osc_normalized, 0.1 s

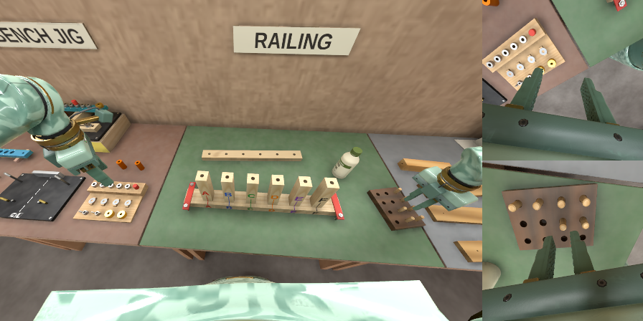R 341 -566 911, -1 1 -100, -97 -25 0, 22. L 377 351 1055, -1 1 -100, -78 -63 1, 53. Base. Head -1 52. Camera 125 -2 1418, 62 -1 -78, -2 -100 0

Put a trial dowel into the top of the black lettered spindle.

[-0.002, -0.006, -0.010, 0.000, 0.000, 0.000, 0.61, 0.000, 0.000, 0.000, 0.000, 0.000, 0.000, 0.03, 0.000, 0.000, 0.000, 0.000, 0.000]
